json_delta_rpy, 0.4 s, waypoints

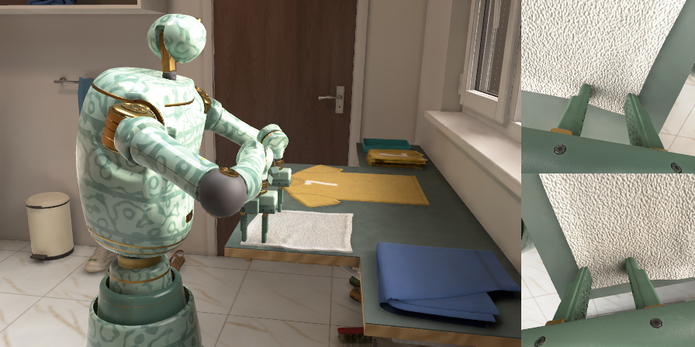R 367 -117 815, 0 0 -100, 100 0 0, 40. L 377 124 815, 0 0 -100, -100 1 0, 39. Base. Camera 559 -1251 1289, -15 96 -26, 99 16 1

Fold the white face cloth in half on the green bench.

{"right": {"position": {"x": 0.8, "y": 1.1, "z": -3.5}, "rotation": {"roll": -0.1, "pitch": 0.5, "yaw": 0.0}, "grip": 0.30}, "left": {"position": {"x": 0.7, "y": 0.0, "z": -2.4}, "rotation": {"roll": 0.0, "pitch": 0.1, "yaw": 0.0}, "grip": 0.30}, "base": {"forward": 0.0, "left": 0.2, "turn_left": 0.0}}
